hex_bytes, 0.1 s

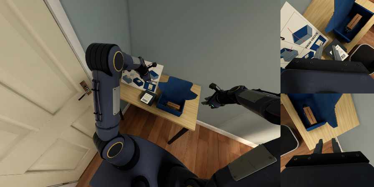R 448 539 358, -4 89 45, 71 -29 64, 30. L 83 536 562, 44 87 24, 13 20 -97, 30. Base. Camera 784, 0 79 62, 100 0 0

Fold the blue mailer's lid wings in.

80188A86B8A08797B8B9482078C86175884A88DBA1800800800
